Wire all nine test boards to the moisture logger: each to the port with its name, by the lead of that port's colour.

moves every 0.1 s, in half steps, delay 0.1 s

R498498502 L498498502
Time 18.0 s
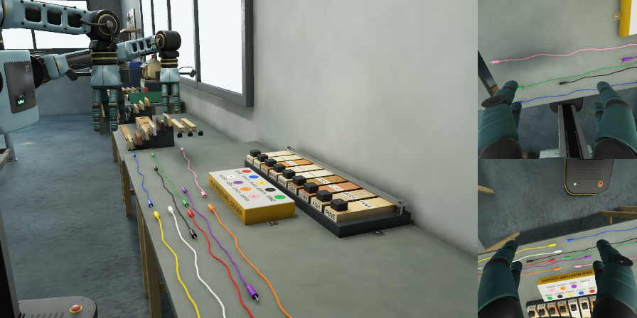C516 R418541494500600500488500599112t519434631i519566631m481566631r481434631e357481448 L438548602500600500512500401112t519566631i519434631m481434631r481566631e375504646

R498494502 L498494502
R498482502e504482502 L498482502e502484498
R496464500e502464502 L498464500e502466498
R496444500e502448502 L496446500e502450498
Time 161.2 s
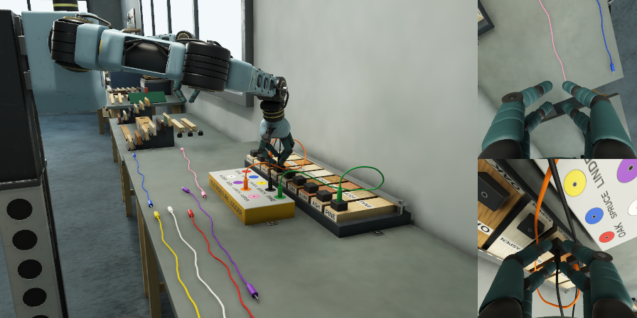C516 R524579541512595530406500535014t519485631i519515631m481509630r481491630e479509461 L446547644499600492400500508013t519515631i519485631m481485631r481516631e370499649

hold
hold
Rr500511495
hold
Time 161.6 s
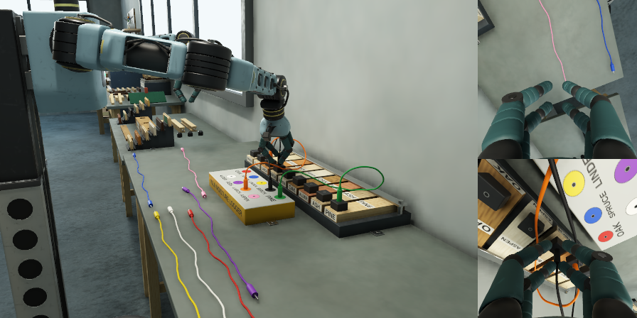C516 R524578541511595529406500535014t519485631i519515631m481508630r481491631e479508461 L446547644499600492400500508013t519515631i519485631m481485631r481516631e370499649

hold
Rm500508502r500493501
Rm500509502r500492501
Rm500510502r500492501e498512502
Rm500504501r500496500e494528499
Rr500500499e492542501
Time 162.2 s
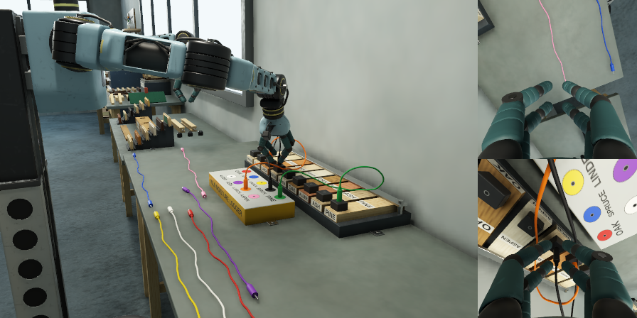C516 R524577541511595529406501535014t519485631i519515631m481515631r481484631e479509461 L446547644499600492400500508013t519515631i519485631m481485631r481516631e370499649

R500498496m500498500r500502500e490542501
R500488496m500498499e494526501
R498470498r500501500
R498444498
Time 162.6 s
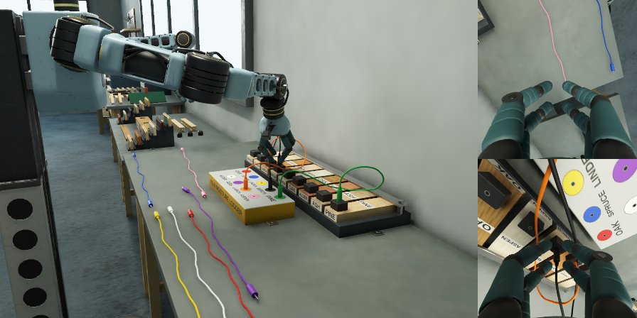C516 R524577541511595529406500535014t519485631i519515631m481516632r481485631e478515460 L446547644499600492400500508013t519515631i519485631m481485631r481516631e370499649

R496418498500502502500
R491402493494512503500
R479398486485524507500
R458410472477538512500
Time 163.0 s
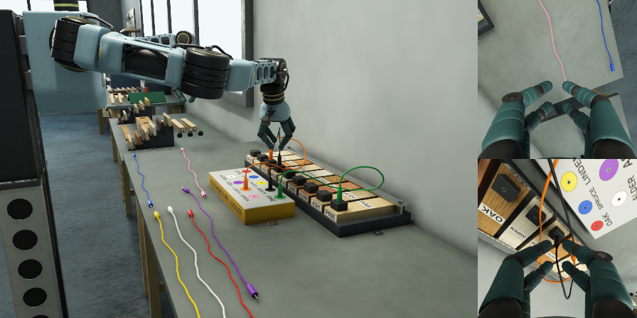C516 R524565541511595528407500536014t519485631i519515631m481515631r481485631e478511459 L446547644499600492400500508013t519515631i519485631m481485631r481516631e370499649

R442428458470548517500
R430446449468554521500e504458498
R429460445467558525500e504464502
R431472445469558527500e502472500
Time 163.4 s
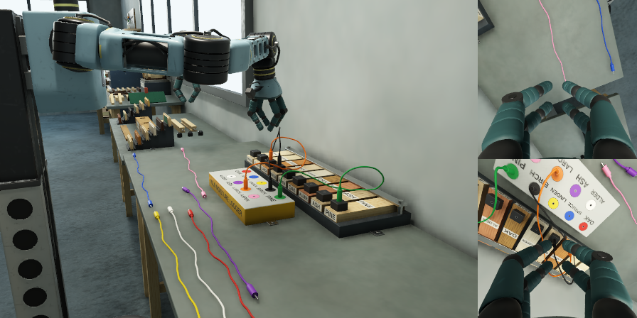C516 R515552535508599511419500559014t519485631i519515631m481515631r481485631e480504459 L446547644499600491400500508013t519515631i519485631m481485631r481516631e370499649

R433480447473558530500
R434484450475558532500
R436488450479558534500
R440490450480558536500
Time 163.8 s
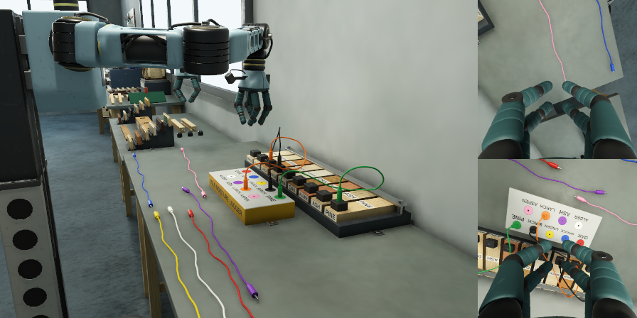C516 R504547526493600495444500583014t519485631i519515631m481515631r481485631e480500457 L446547644499600491400500508013t519515631i519485631m481485631r481516631e370499649

R442492450484558539500
R444494451488558539500
R447496449490558541500
R449500449494558542500
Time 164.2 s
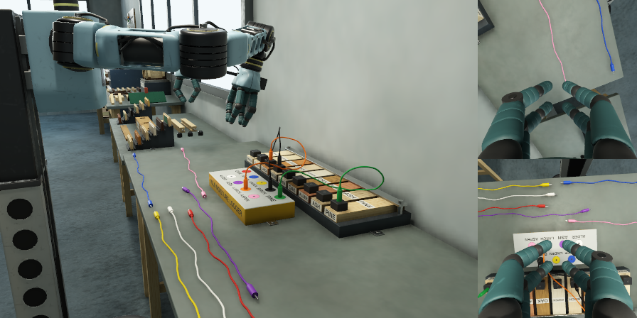C516 R493546518470595493475500597014t519485631i519515631m481515631r481485631e478502453 L446547644499600491400500508013t519515631i519485631m481485631r481516631e370499649

R449504449496558542500
R449508447500558540500
R449512447504558541500
R451516445508558539500
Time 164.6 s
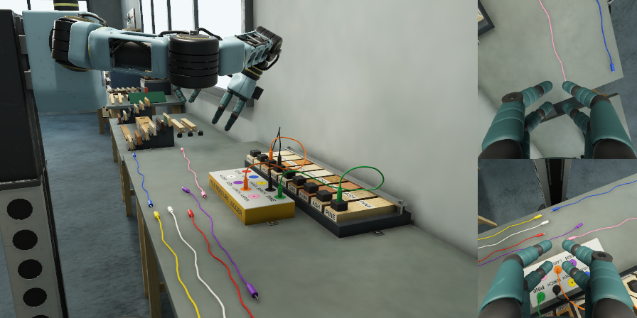C516 R484546510448585505508500600014t519485631i519515631m481515631r481485631e474505441 L446547644499600491400500508013t519515631i519485631m481485631r481516631e370499649

R451522445510558539500
R453528445515558538500
R455536446517558536500
R457546448521558534500
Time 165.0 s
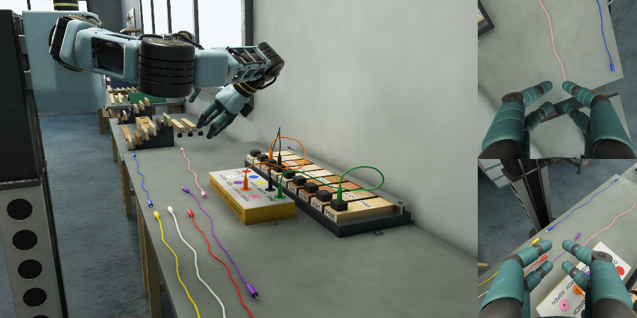C516 R476549502436571529541500591014t519485631i519515631m481515631r481485631e463507425 L446547644499600491400500508013t519515631i519485631m481485631r481516631e370499649

R459556450523558532500
R462566454525558531500
R466576457527558529500
R473588463530558525500
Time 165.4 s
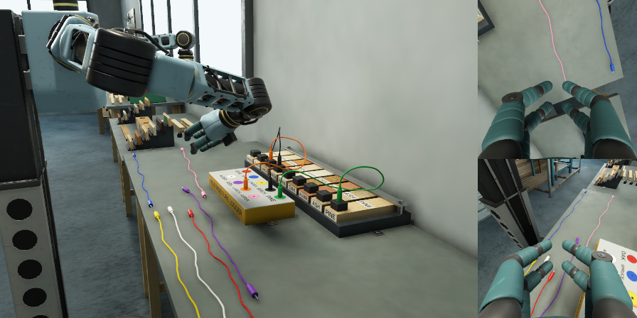C516 R469557494439553559570499572014t519485631i519515631m481515631r481485631e449504412 L446547644499600492400500508013t519515631i519485631m481485631r481516631e370499649

R481592470528554521500
R488576479521540512500
R493554487513526507500
R494538495508516503500
